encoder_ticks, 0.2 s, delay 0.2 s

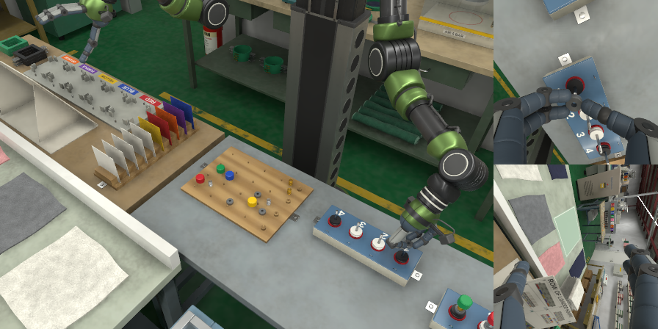R joints 14 15 117 0 -109 0, 648 -362 402, 87 -22 -44, 43 -11 90, 126, tips 0 -75 146, 12 74 147, -12 74 147. L joints 50 19 66 40 -79 96, 463 570 80, 0 0 -100, 88 -47 0, 12, tips 0 15 129, 12 -14 130, -12 -14 130. Torso joints 819. Base. Camera 1138 626 897, -56 -45 -69, -61 79 -1
2209,2224,3383,2049,811,2047,126,0,-75,146,12,74,147,-12,74,147,2619,2266,2803,2504,1147,3139,12,0,15,129,12,-14,130,-12,-14,130,819,0,0,2048

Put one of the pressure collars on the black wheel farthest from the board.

2209,2224,3383,2049,811,2047,126,0,-75,146,12,74,147,-12,74,147,2619,2283,2720,2514,1198,3095,9,0,13,128,12,-12,130,-12,-12,129,819,0,0,2048
